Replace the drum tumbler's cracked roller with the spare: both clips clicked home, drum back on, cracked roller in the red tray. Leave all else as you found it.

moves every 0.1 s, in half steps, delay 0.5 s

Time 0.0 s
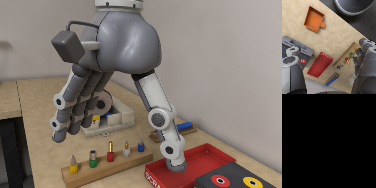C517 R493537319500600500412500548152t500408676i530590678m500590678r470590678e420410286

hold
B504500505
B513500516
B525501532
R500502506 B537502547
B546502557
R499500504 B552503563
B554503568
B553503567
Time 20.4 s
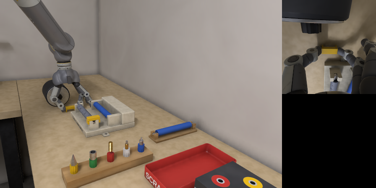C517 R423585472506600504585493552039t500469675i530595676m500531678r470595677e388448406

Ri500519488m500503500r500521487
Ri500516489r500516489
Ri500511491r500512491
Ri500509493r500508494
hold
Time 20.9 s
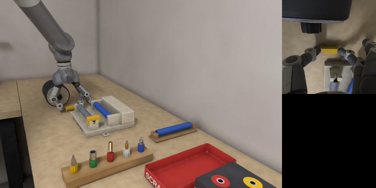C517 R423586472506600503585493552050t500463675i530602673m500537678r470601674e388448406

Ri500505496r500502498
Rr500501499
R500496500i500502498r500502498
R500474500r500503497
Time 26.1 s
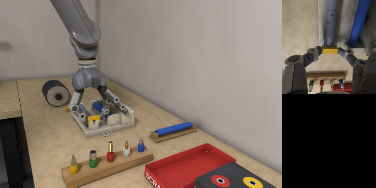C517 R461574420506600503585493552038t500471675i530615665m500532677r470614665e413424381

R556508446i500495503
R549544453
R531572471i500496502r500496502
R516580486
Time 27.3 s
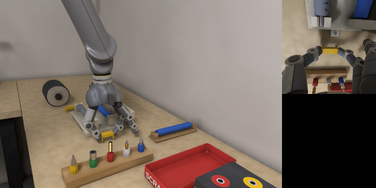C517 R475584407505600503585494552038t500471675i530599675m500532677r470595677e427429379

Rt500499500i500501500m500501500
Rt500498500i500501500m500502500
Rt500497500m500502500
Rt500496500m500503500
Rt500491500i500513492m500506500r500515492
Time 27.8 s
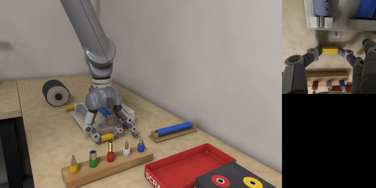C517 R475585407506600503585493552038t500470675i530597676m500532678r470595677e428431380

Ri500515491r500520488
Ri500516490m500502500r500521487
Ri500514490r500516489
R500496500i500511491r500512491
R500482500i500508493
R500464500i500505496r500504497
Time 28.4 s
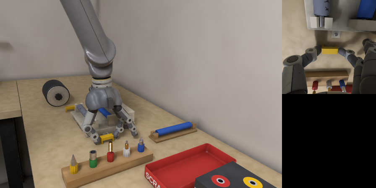C517 R475585407506600503585493552046t500466675i530598675m500536678r470595677e428431380

R498440500
R500424500i500505496
R500424500
R500438500
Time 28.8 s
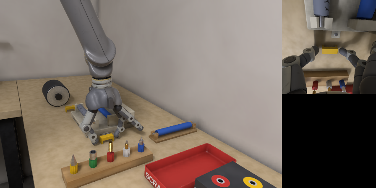C517 R475585407506600503585493552056t500460675i530619662m500539678r470621660e428431380

R500464500i500501499
hold
hold
hold
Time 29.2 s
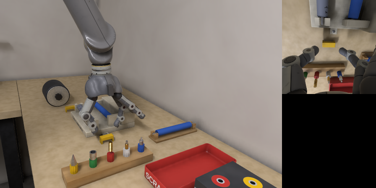C517 R475573407506600504585493552056t500459675i530624658m500539678r470624658e422423375

Rt500499501
Rt500492503i500497502m500507503r500496504
Rt500475506i500488509m500522505r500485512
Rt500460503i500476515m500541502r500474517
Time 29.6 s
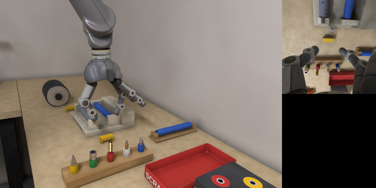C517 R475564407506600504585493552056t500459675i530623658m500539678r470624657e417419371

Rt500456498i500480512m500542498r500475516
Rt500469496i500486507m500527496r500479511
Ri500489504m500516496
Rt500491497
Rt500496498r500497501
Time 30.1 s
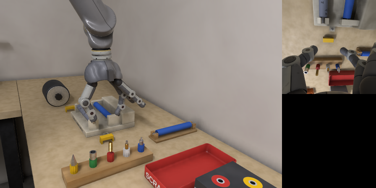C517 R475564407506600503585493552071t500452678i530617664m500546681r470621661e417419371

R500500502t500502499i500494501m500496500r500494500
R493500509t500511499i500487500m500488500r500487500
R484500520i500487501m500488500
R475498531t500510499i500489499m500489499r500489499
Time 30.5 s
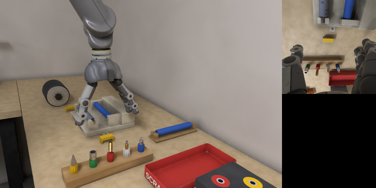C517 R475564407506600503585493552152t500411678i530596676m500586679r470593677e417419371

R470498537t500508500i500489500m500489500r500489500
R467500541500500502500t500507500i500489500m500489500r500488500
R463500544498500504500t500507500i500488500m500488500r500488500
R463500548498500504500t500507500i500488500m500489500r500488500
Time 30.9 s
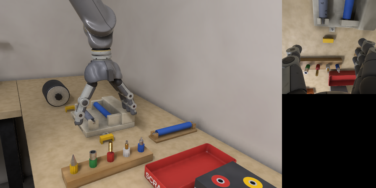C517 R474564408506600503585493552149t500412677i530585678m500585679r470585679e417419372

R460498550498500504500t500508500i500488500m500488500r500488500
R463498548498500504500t500508499i500488500m500488500r500488500
R463498546500500504500t500509499i500488500m500488500r500488500
R463500546500500504500t500510500i500488500m500488500r500488500
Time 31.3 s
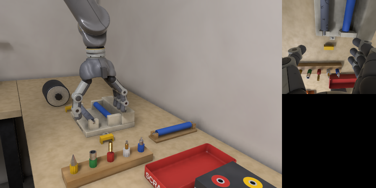C517 R468564416505600503585494552124t500423676i530570678m500570678r470570678e413420375

R465500545498500504500t500510500i500488500m500488500r500488500
R469500541t500511500i500488500m500488500r500488500
R474502533t500511500i500488500m500488500r500488500
R484510520t500511500i500488500m500488500r500488500
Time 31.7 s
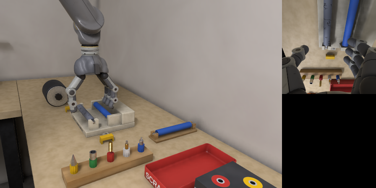C517 R459564427503600501585497552102t500431676i530556678m500556678r470556678e409422380

R491516511t500512500i500495500m500495500r500495500
R496512504t500512500i500495500m500495500r500495500
R500504500t500512500
Rt500512500
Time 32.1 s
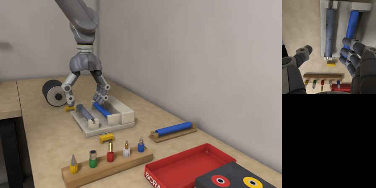C517 R452564437500600500585500552077t500442676i530542678m500542678r470542678e405425385

Rt500504499i500497499m500497499r500497499
Rt500513496i500492498m500492498r500492498
Rt500502500i500499500m500499500r500499500
R500514500t500510498i500496499m500496499r500496499
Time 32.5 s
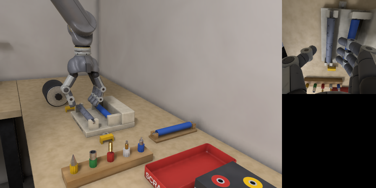C517 R449566440500600500585500552055t500454676i530533678m500533678r470533678e404427387

R500540500t500499501i500503501m500503501r500503501
R500550502t500499501i500503501m500503501r500503501
R502540500i500504501r500504501
R500522500
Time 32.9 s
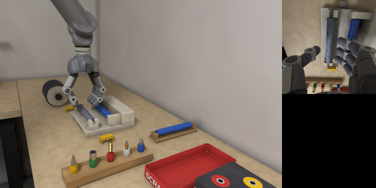C517 R449566440500600500585500552041t500464675i530529677m500529677r470529677e404427387

R498508500
R500502500m500501500
R500500500
hold
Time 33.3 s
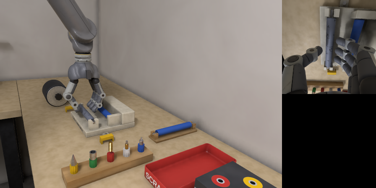C517 R449573440500600500585500552036t500469675i530528678m500528678r470528678e406430390

Rt500504500i500495500m500495500r500495500
hold
Rt500504500i500495500m500495500r500495500
Rt500504500i500495500m500494500r500495500
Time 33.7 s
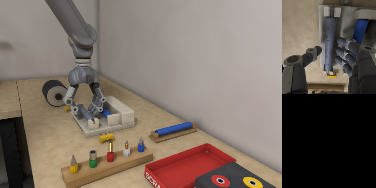C517 R449576440500600500585500552040t500467676i530530678m500530678r470530678e407432392

Rt500504500i500495500m500495500r500495500
Rt500504500i500495500m500494500r500495500
Rt500504500i500495500m500494500r500495500
Rt500504501i500499500m500499500r500495500
Rt500504501r500500499
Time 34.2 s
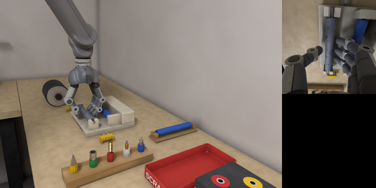C517 R449576440500600500585500552032t500470676i530526678m500526678r470526678e407432392

Rt500505500r500501499
Rt500506500
Rt500511496i500492498m500492497r500492498
Rt500522490i500485495m500485495r500484496
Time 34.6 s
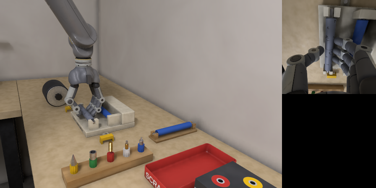C517 R449576440500600500585500552023t500475676i530521678m500521679r470521678e407432392

Rt500530483i500480492m500479492r500479493
R500492500
R500476500t500530484i500481493m500480493r500480493
R500454498
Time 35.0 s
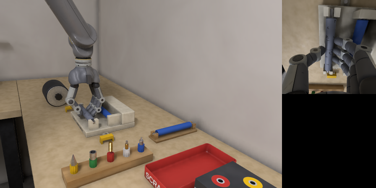C517 R449576440500600500585500552020t500479676i530522678m500522679r470522678e407432391

R505434494
R522430482
R548442463500498500500
R568462447500488500500
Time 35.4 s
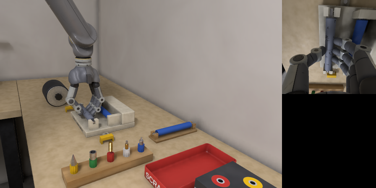C517 R449575440500600500585500552016t500481675i530520678m500520678r470519678e407432391

R579484440500474502500
R581498438498464502500
R583500436498456500500
R581500436500450500500
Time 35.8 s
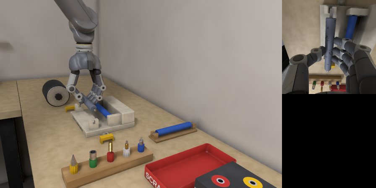C517 R453562437501600500585499553016t500481675i530520678m500519678r470519678e405425385

R583498434500450500500
R583498436500450500500
R581500436500448500500
R581500436500448498500
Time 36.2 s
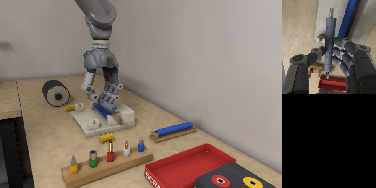C517 R470559424500600500571500570016t500481675i530520678m500519678r470519678e414422377

R583498436500450498500
R581498436500450500500
R581500436500450500500
R583500436500450498500
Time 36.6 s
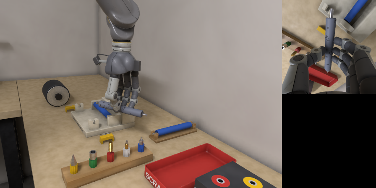C517 R488558409499600500539500592016t500481675i530520678m500519678r470519678e427422369

R581498436500448498500
R581498436500450500500
R581498434500452500500
R577512438500462498500
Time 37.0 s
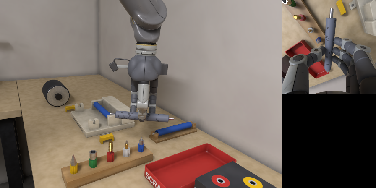C517 R507559395500600500500500600016t500481675i530520678m500519678r470519678e439425361

R570530445500476498500
R550544463500488500500
R526550481
R507540495500498498500
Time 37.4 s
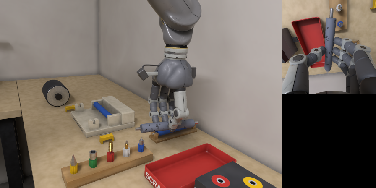C517 R525558381500600500462500593016t500481675i530520678m500519678r470519678e450430351

R500516500
R498500500
hold
hold
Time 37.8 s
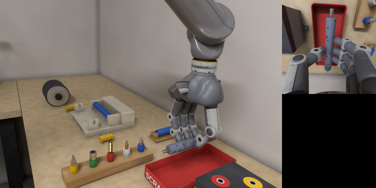C517 R539566370499600500447499585016t500481675i530520678m500519678r470519678e461440344

R502524498500502500500
R506548497
R506554499
R502546500
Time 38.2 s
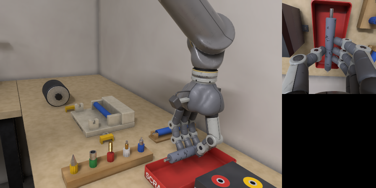C517 R539570370500600500447500585016t500481675i530520678m500519678r470519678e463442344

R498536500
R498524500
R500512500
hold
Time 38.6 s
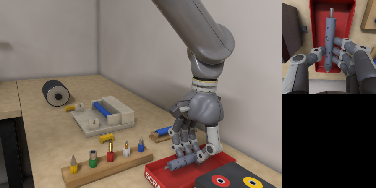C517 R540577369500600500447500585016t500481675i530520678m500519678r470519678e465446345

hold
hold
hold
Rt500515494i500490497m500490497r500490497
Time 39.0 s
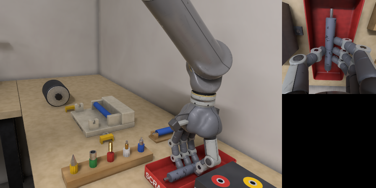C517 R540584370500600500448500585016t500481675i530520678m500519678r470519678e468451345

Rt500501500i500499500m500499500r500499500
Rt500499500i500501500m500501500r500501500
Rt500498500i500503500m500503500r500503500
Rt500497499i500504499m500504499r500504499
Rt500495499i500506499m500506499r500506499
Rt500494500i500504500
Rm500503500r500503500
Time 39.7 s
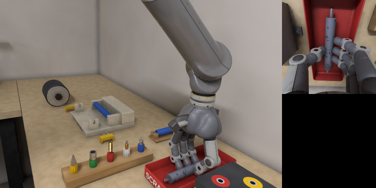C517 R540584370500600500448500585017t500480676i530520678m500520679r470519679e468451345

hold
hold
hold
hold
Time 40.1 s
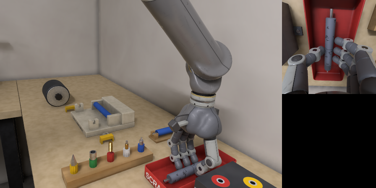C517 R540584369500600500448500585024t500476675i530524678m500524678r470523678e468451345

R500484500
R500466500
R500444502
R499430508
R496434536
